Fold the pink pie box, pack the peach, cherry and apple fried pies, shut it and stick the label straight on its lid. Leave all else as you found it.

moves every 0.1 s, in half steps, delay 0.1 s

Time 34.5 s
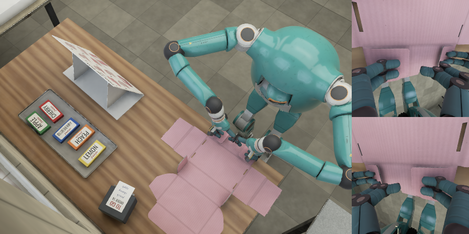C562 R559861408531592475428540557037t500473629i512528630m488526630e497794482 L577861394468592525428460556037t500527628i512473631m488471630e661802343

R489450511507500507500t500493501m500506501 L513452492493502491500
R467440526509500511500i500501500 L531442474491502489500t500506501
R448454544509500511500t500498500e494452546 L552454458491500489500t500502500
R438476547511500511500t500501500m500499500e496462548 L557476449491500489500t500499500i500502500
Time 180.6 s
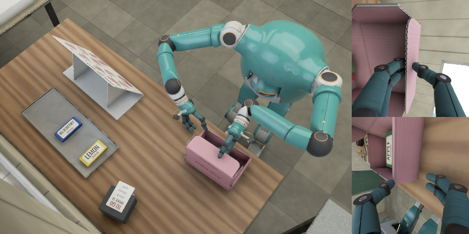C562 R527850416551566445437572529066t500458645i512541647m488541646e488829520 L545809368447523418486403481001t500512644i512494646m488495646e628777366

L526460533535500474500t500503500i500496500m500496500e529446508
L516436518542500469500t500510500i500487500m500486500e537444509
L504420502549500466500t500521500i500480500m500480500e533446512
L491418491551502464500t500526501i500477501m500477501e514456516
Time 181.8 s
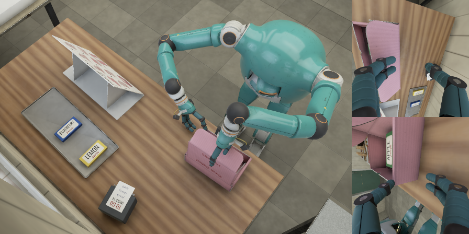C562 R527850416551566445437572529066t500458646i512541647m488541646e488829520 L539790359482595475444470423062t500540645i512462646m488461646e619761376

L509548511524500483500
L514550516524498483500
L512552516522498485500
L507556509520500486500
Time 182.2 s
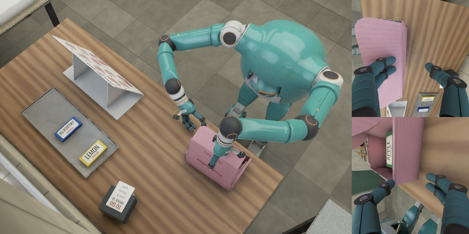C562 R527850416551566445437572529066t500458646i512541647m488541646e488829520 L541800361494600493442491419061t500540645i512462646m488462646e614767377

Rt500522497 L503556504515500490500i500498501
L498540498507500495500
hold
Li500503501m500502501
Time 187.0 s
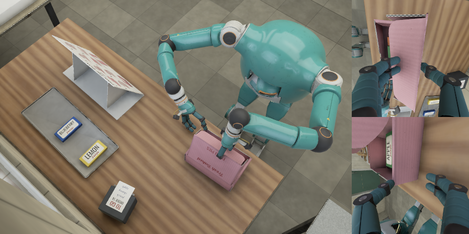C562 R526850416551566445437572529066t500458645i512541647m488541646e488829520 L549812373489598486442482421035t500526644i512473646m488473646e626772368

L522548531498500502500t500497500i500504500m500504500
L522556531491500505500t500501502i500501501m500502501
L522562531485500510500t500502501m500501500
L521564529474500517500t500502501
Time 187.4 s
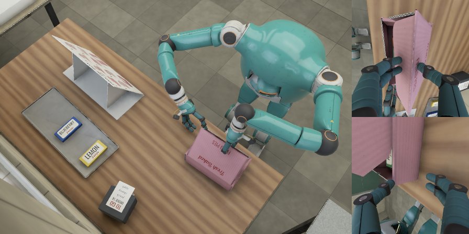C562 R527850416551566445437572529066t500458646i512541647m488541646e488829520 L555821381485597480443475422031t500523644i512475646m488475646e631774366

L519562525469500520500t500502501i500501500m500501500
L510540515480500514500t500502501i500500499m500500501
L502518502t500502501i500499500
L497506496500500502500
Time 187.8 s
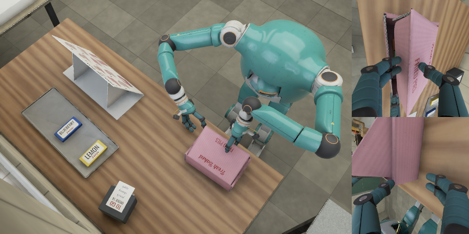C562 R527850416551566445437572529066t500458646i512541647m488541646e488829520 L558830385475590464447457427036t500526645i512473646m488473646e634777364

Lt500501500m500501500
hold
L495506495498500500500m500501500
L500520500491498505500m500501500
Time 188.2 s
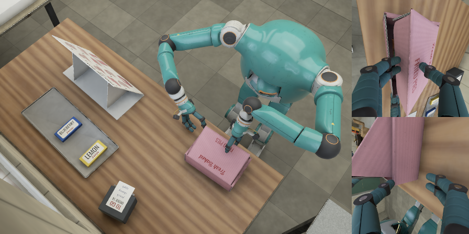C562 R527850416551566445437572529066t500458646i512541647m488541646e488829520 L558830385475590465447457427038t500527645i512472646m488472647e634777364

L505532507487498510500i500499500m500499500
L507534509498500502500t500502500i500498500m500498500
L505526509516500488500t500503500i500496500m500497500
L503518506531500478500t500504500i500496500m500496500
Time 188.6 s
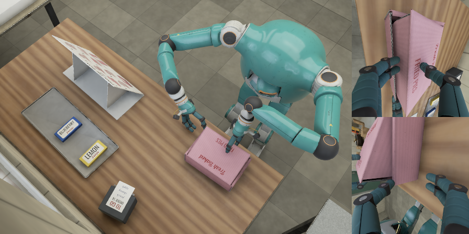C562 R527850416551566445437572529066t500458646i512541647m488541646e488829520 L560836387474589462448454428043t500530645i512470646m488470647e634779363

R500526502 L505514507540500473500t500505500
R500514502 L505510507544500471500m500498500
R498500504 L505508507544500471500t500503500
R488488513t500520497 L503510506542500473500e488518500
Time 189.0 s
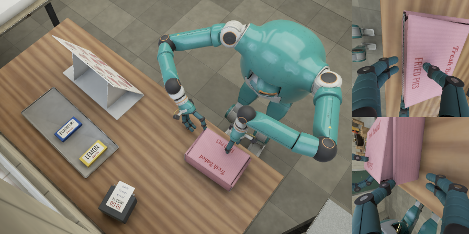C562 R527849416551567446437572530061t500463646i512541647m488541646e488828520 L562838390495600494442492419052t500536645i512467646m488467647e633783363

R477478525t500516497 L503512506539500475500e486516502
R470470533t500504498 L503514506531500480500t500499500e486520502
R470464531t500486502 L503516504520500486500t500498500
R481480520t500482502 L504516502511500491500
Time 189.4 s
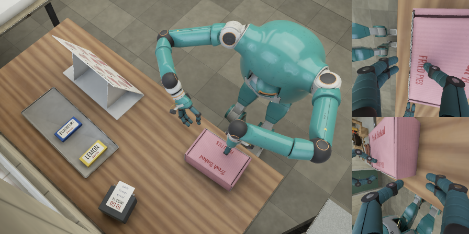C562 R521844422549569448436570531048t500476643i512541647m488541646e487824523 L562840392508598516442517420052t500536645i512467646m488467647e630786363

Rt500485502 Lt500498501
Rt500492500 Lt500497501
Rt500496500 Lt500496501
hold
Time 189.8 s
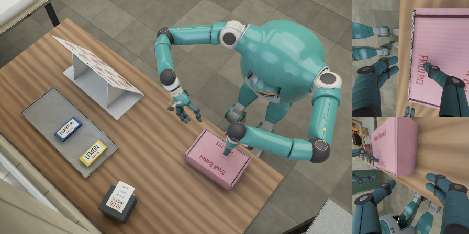C562 R520842423549570448435569532065t500459645i512541647m488541646e486821526 L562840391509598518442520421052t500536645i512467646m488467647e629787363

hold
R500464500t500504500i500496500m500496500 L504482502t500495500i500502500m500502500
R498428498t500512500i500488500m500488500 L504448502i500503500m500504500
R491418493500502504500t500512500i500488500m500488500 L499426494500506504500t500490498i500509499m500509499
R480430483500504512500t500512500i500488500m500488500 L496432485499514508500t500500499i500501500m500501500
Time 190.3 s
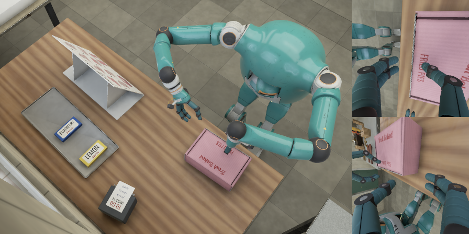C562 R520835423549570448435569532058t500462645i512537647m488537646e485818524 L563834392510598519442521421047t500532646i512468646m488468647e629784364

R459452459500510530500t500504500i500497500m500497500 L492452471498530516500t500502500
R434474435500516548500t500511497i500491498m500491498 L487472456497548524500
R421486422501518557500t500503500i500498500m500498500 L487484444494558530500m500498500
R419490419501518559500t500510497i500492498m500492498 L485490440494564533500
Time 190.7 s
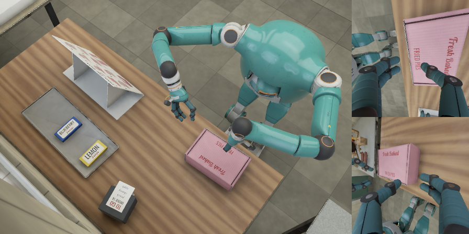C562 R511824415530578445424554536037t500473645i512527646m488527646e483809514 L561823386502599515424512436044t500531645i512470646m488470647e632781364

R423494426501508561500t500498501i500501501m500502501 L484492437494566535500
R428500433500498563500t500497501m500501501 L484494437494566535500
R435506437502486563500 L484492437494568535500
R442510444504474563500 L486494438494568535500
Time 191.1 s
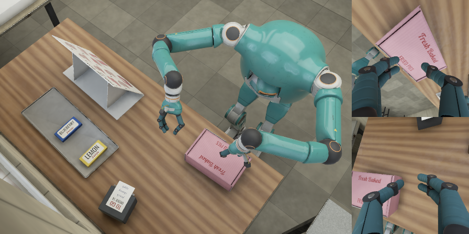C562 R493822398490582443411518541030t500477645i512524646m488524646e483804498 L557821373484598514403487478045t500532645i512469646m488469647e639784361

R446512451506464563500 L486494436494566535500
R449516453506458563500 L484494436494566535500
R451518458508454562500 L484494437494566535500
R453520458510450562500 L483494441494562533500
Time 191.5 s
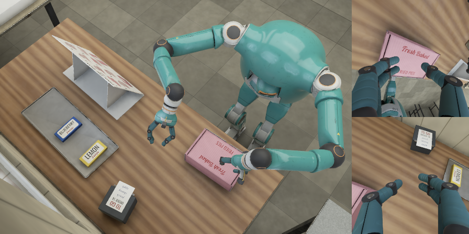C562 R481824386468574440405473518033t500474645i512525647m488525647e485803491 L554819359467592522412462527045t500532645i512469646m488469647e643790359

R455518458510450562500 L490498465496540520500
R455518460510450562500 L497500490
R452518462510450562500 L500500500500502502500
R452518462510452562500
